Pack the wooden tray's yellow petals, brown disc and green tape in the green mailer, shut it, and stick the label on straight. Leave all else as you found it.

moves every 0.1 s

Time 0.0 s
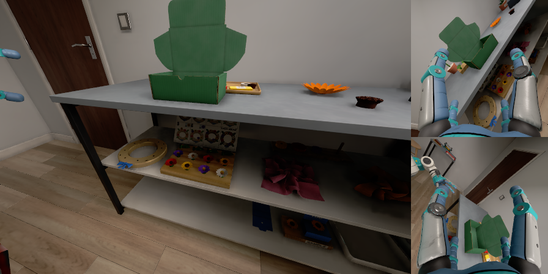C529 R507438285420509559559497580126t500427623i572500623m500572623r428500623e605478246 L416497314576518563565494424126t500573623i573500623m500427623r427500623e387528222 E532529

R500499500 L500499500
R500497499 L500497500
R499493499e498498500 L500494499e502499503
R499488499e496494500 L499489499e504496504
R499484499e496490499 L499484499e504491504
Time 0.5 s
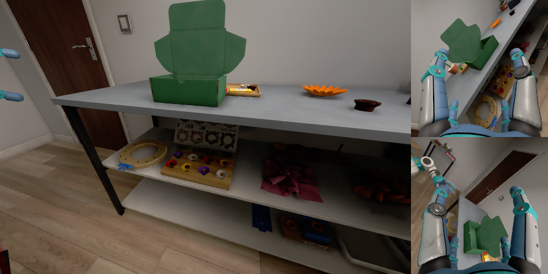C529 R507438284420509559559497580126t500427623i572500623m500572623r428500623e605480246 L416497314576517563565494424126t500573623i573500623m500427623r427500623e387531223 E532529

R500481499e497486498 L500480500e502487504
R500476499e497482498 L500476500e500484504
R500473500e496478499 L500473500e498482505
R500473500e497478499 L500472499e498481504
R500476500e498479498 L500475499e500481502
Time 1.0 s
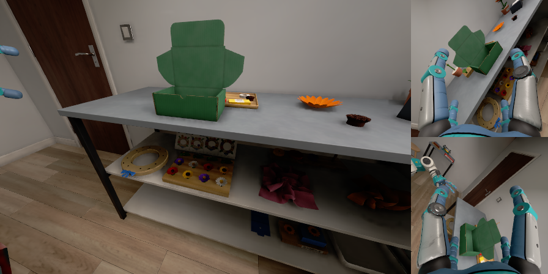C529 R507437285420509559559497580126t500427623i572500623m500572623r428500623e603481246 L416496314576518563565494424126t500573623i573500623m500427623r427500623e387534226 E532529

R500477499e498480498 L500477500e501482502
R500477499e498481498 L500478500e501482502
R499477500e498480498 L499478500e501482501
R499478500e498480498 L500478500e501481501
R500478500e499481498 L500477500e501481501
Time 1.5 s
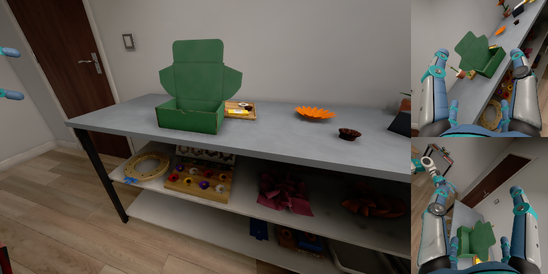C529 R507438285420509559559497580126t500427623i572500623m500572623r428500623e602482245 L416496315576518563565494424126t500573623i573500623m500427623r427500623e387536228 E532529

R500477500e499481498 L500477499e501481501
R500477500e498480499 L500477499e501481501
R500477500e499480499 L500477500e501481501
R500478499e499481499 L500478500e501481501
R500478499e499481499 L500478500e501481502
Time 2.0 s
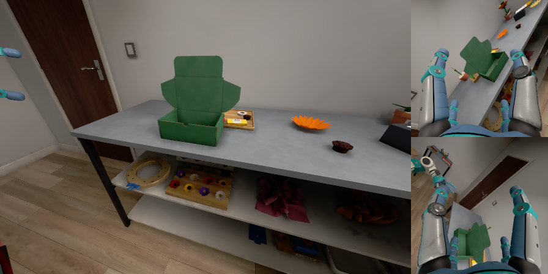C529 R507438285420509559559497580126t500427623i572500623m500572623r428500623e601484244 L416497315576518563565494424126t500573623i573500623m500427623r427500623e387537229 E532529

R500478500e499481499 L499478500e502481501
R500478500e499481499 L499477500e501480501
R500477500e498480500 L500477499e501480501
R500478500e498481500 L500478499e501481501
R500479500e498482500 L500479500e501482501
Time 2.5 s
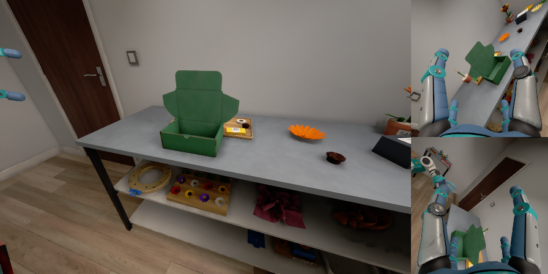C529 R507438285420509559559497580126t500427623i572500623m500572623r428500623e600485244 L416497315576518563565494424126t500573623i573500623m500427623r427500623e387538230 E532529

R500480499e499483500 L500480500e502483501
R500484499e499486499 L500484500e505484500
R500489500e499491499 L500489500e507488499
R499494500e498497500 L500494500e505495500
hold
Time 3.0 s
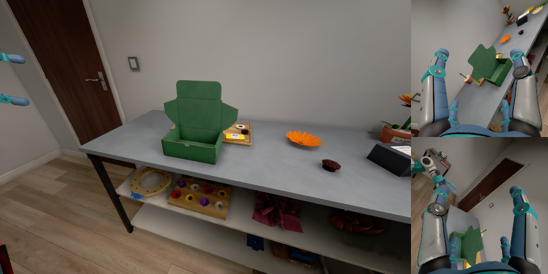C529 R507440285420509559559497580126t500427623i572500623m500572623r428500623e600486244 L417499315576518563565494424126t500573623i573500623m500427623r427500623e390538230 E532529

hold
hold
hold
R501499499
R505501499499500498500
R511504497498501496500t500501500i499500500m500499500r501500500
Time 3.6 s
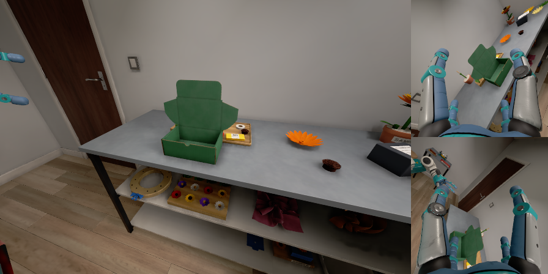C529 R508441285420510559559497580126t500427623i572500623m500572623r428500623e600486243 L417499315576518563564494424126t500573623i573500623m500427623r427500623e389538230 E532529

R522510495497502492500t500505502i493500503m500493503r507500503 L500498499
R531515494495502489500t500503500i497500500m500497500r503500500
R538519493493502486500t500508502i488500503m500488503r512500503
R541521492493503484500t500500499i501500499m500501499r499500499
R542522492493503484500t500503501i495500501m500495501r505500501
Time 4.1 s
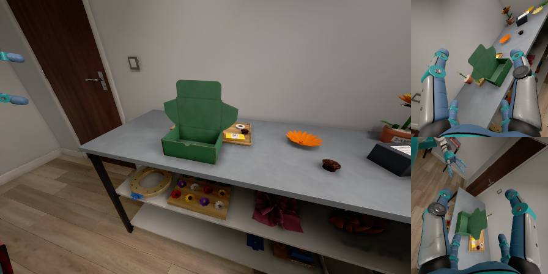C529 R525450282428533561562491578117t500434625i564500625m500564625r436500625e613483232 L417499315576518563564494424126t500573623i573500623m500427623r427500623e389538230 E532529

R543522492493503484500t500512502i482500502m500482502r518500502
R543522492493504484500t500501499i501500499m500501499r499500499
R543522492492504484500t500507500i490500501m500490501r510500501
R543522492492503484500t500496498i508500497m500508497r492500497
R542522492493503484500t500503500i497500500m500497500r503500500
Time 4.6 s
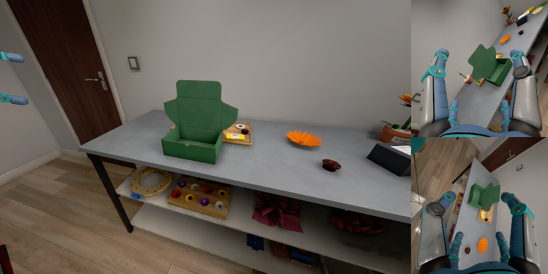C529 R550464277446561558563484576103t500440625i557500626m500557626r443500626e624480216 L417499315576518563564494424126t500573623i573500623m500427623r427500623e389538230 E532529

R542523493493504483500t500514500i482500499m500482499r518500499
R542523493493504483500t500501499i502500498m500502498r498500498
R542522492493503484500t500500498i506500498m500506498r495500498e509499477
R542522492494503484500t500494499i510500498m500510498r490500498e507501479
R542522493494504484500t500498499
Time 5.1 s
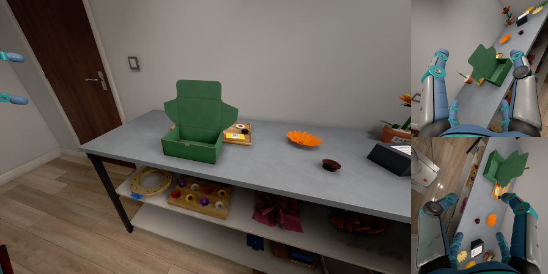C529 R574478273471581551561474575101t500443623i558500624m500558624r443500624e629478203 L417498315576518563564494424126t500573623i573500623m500427623r427500623e389538230 E532529

R542523493493504484500t500501500i499500499m500499499r501500499
R542523492493504484500
R542523492494504483500t500502500i498500500m500498500
R542523493494504483500t500504500i497500500m500497500r503500500
R541523493494504484500t500509500i490500501m500490501r510500501
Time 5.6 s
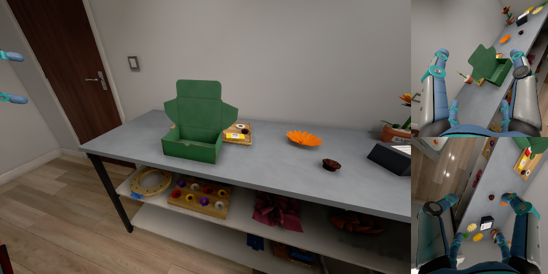C529 R598491268502591541557465574098t500445623i556500623m500556623r444500623e631477192 L417498315576518563564494424126t500573623i573500623m500427623r427500623e389538231 E532529

R538521493495503485500t500502500i496500500m500496500r504500500
R534518494495503487500t500497500i502500500m500502500r498500500
R524513496496502490500i505500499m500505499
R514507497498501494500
R506502498
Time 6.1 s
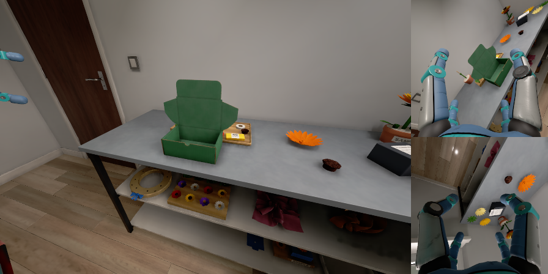C529 R615500265523591533552460575097t500445623i555500623m500555623r445500624e632477186 L417498315576518563564494424126t500573623i573500623m500427623r427500623e389538230 E532529

R501500499500500499500
hold
hold
hold
hold
R499498500
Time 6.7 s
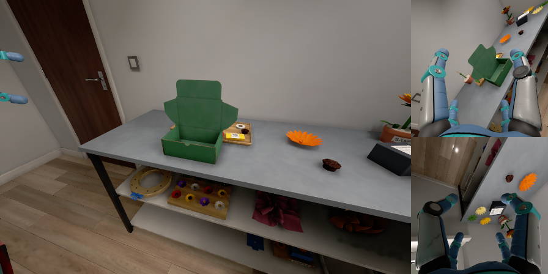C529 R615501265524591533552459575098t500445623i556500623m500556623r445500624e632477186 L417498315576518563564494424126t500573623i573500623m500427623r427500623e389538230 E532529

hold
hold
hold
B496500503
B486500510
B473499521
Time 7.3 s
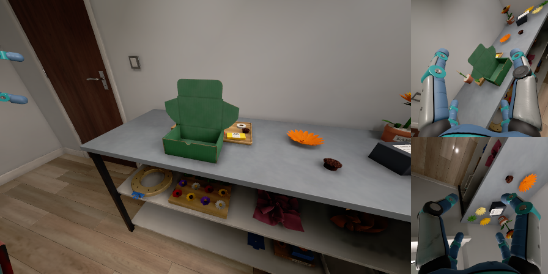C529 R615501265523591533552460575098t500445623i556500623m500556623r445500624e631477185 L417498315576518563564494424126t500573623i573500623m500427623r427500623e388538229 E532529

R497496495 L496498495 B460499531
R497496496 B451500537
B444500545
B443500550
R500499500 L500499499 B446500550
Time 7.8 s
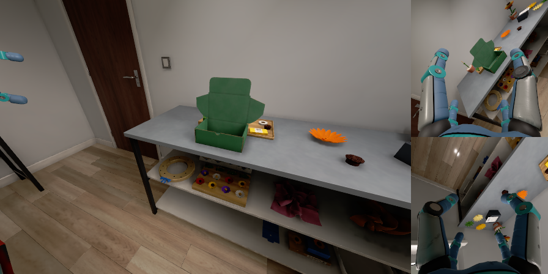C529 R615500265524591533552459575098t500445623i556500623m500556623r445500624e632477187 L416498315576517563564494424126t500573623i573500623m500427623r427500623e389538231 E532529

B452500548
L500499500 B463500541
B476501531
B490500520
L503499504 B503500516
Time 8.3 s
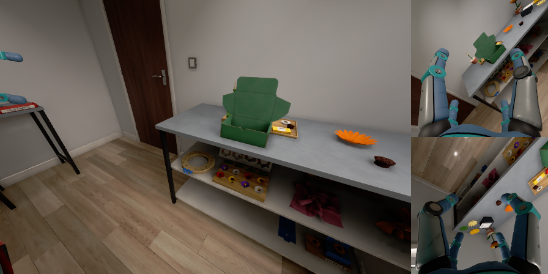C529 R615500265524591534552459575098t500445623i556500623m500556623r445500624e632477187 L416498315576517563564494424126t500573623i573500623m500427623r427500623e390538231 E532529

B513499519
L502500503 B521499526
B529499536
B537500545
L500499501 B544500555
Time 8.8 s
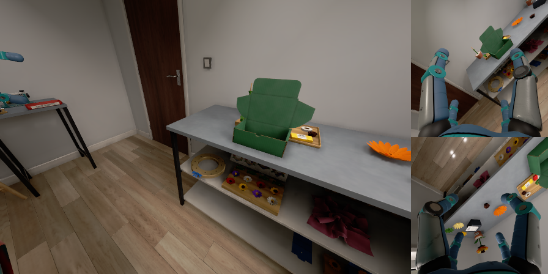C529 R615500265524591534552459575098t500444623i556500623m500556623r445500624e632477187 L416498315576517563565494424126t500573623i573500623m500427623r427500623e389538231 E532529

B549500564
L500499500500499500500 B554501574
R500499500 B558503580
L499500502 B561504583
B561504584
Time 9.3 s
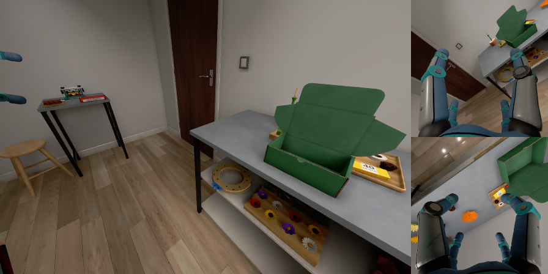C529 R615500265524591533552459575098t500444623i556500623m500556623r445500624e632477186 L416498315575518563565494424126t500573623i573500623m500427623r427500623e389538230 E532529

B561506582
R499499500 B560508573
B557508565
B553509558
L501499499 B548510543
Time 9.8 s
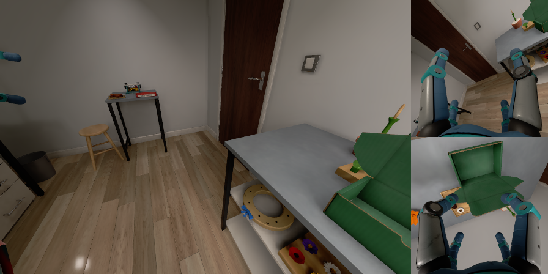C529 R615501265523591533552459575098t500445623i556500623m500556623r445500624e632477187 L416498315575518563565494424126t500573623i573500623m500427623r427500623e389538230 E532529

B542511531
R499498499 L499499501 B536512523
B528512514
R500498496 L500498498500501500500 B521513503
R499498497 B513514492
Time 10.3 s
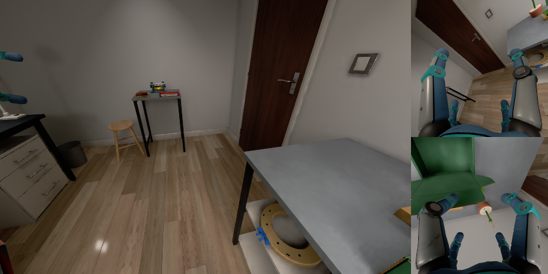C529 R615501265523591533552459575098t500444623i556500623m500556623r445500624e632477188 L416498315575518563565494424126t500573623i573500623m500427623r427500623e389538230 E532529

L499499499
hold
hold
hold
hold
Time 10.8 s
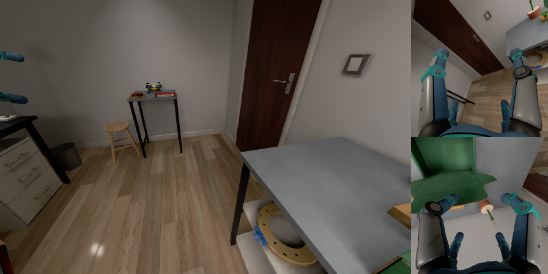C529 R615500265524591533552459575098t500444623i556500623m500556623r445500624e632477186 L416498315576518563564494424126t500573623i573500623m500427623r427500623e389538231 E532529

B500500500 E495500
E476502
E448503
E415506
E386507
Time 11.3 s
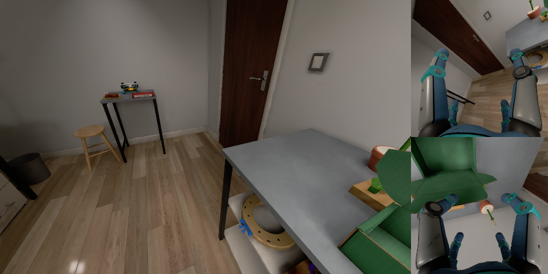C530 R606500286517591537537459583098t500444623i556500623m500556623r445500624e637476211 L401498298563518576577494437126t500573623i573500623m500427623r427500623e390538210 E521530

E365509
E352509
E350510
E357509
E376508
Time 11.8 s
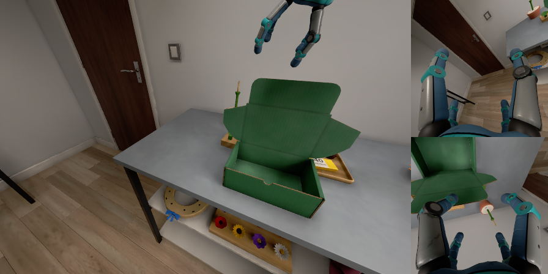C533 R534499343486591538468459585098t500444623i556500623m500556623r445500624e608475312 L379497209492518598599494509126t500573623i573500623m500427623r427500623e433537138 E476533

E403506
E437504
hold
hold
hold
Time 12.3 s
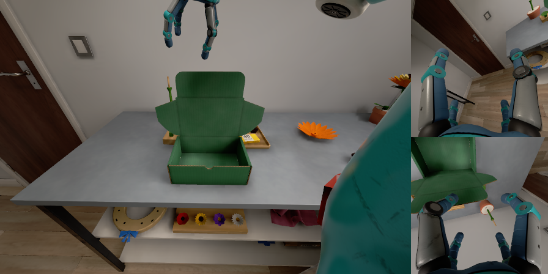C534 R491498348474591531440459569098t500444623i556500623m500556623r445500624e572475345 L393496169459518589590494543126t500573623i573500623m500427623r427500623e467536121 E456534

hold
hold
hold
R500499501
R503499506499502500500
R507499513497505500500t500502500i498500500m500498500
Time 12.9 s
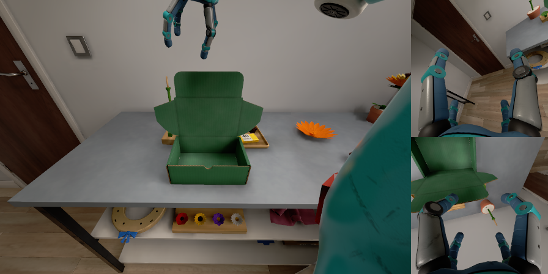C534 R492499350474592531442460571098t500445623i556500623m500556623r445500624e572475345 L393496169458518589590494543126t500573623i573500623m500427623r427500623e468536121 E456534

R513500525495510501500t500501500i499500500m500499500r501500500
R519502537494514501500t500502500i498500500m500498500r502500500
R523507542495517500500t500504500i494500501m500494501r505500500
R525512544497519500500t500502500i498500500m500498500r502500500
R525520541499520501500t500505500i491500500m500491500r508500500
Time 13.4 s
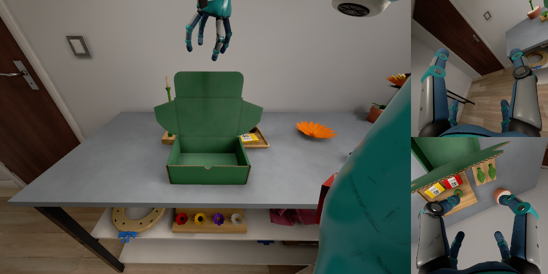C534 R503503371482594529466466588090t500448623i552500623m500552623r448500623e580474343 L393496169458518589590494543126t500573623i573500623m500427623r427500623e468536121 E456534

R526527537500519502500t500501500i500500499m500500499r501500500
R527533531500519502500t500503500i493500500m500493500r507500500
R528537526500519503500t500499500i502500500m500502500r499500500
R527541518499518504500
R528544511499518504500t500500499i502500500m500502500
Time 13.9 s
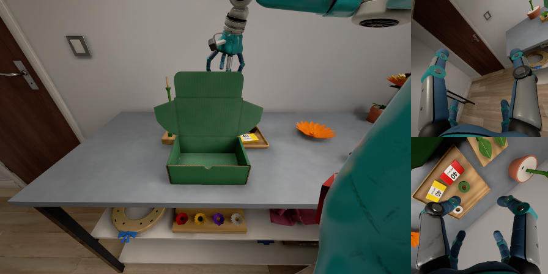C534 R519524385488594533502467594086t500450623i549500623m500549623r451500624e590480339 L393496169458518589590494543126t500573623i573500623m500427623r427500623e468536121 E456534

R529544502499518504500t500501500
R529544495498518504500i499500500m500499500
R528543490495517504500t500501500r501500500
R528542486491517503500r500500499e515506490
R527542483487517501500t500505500i493500500m500493500r507500500
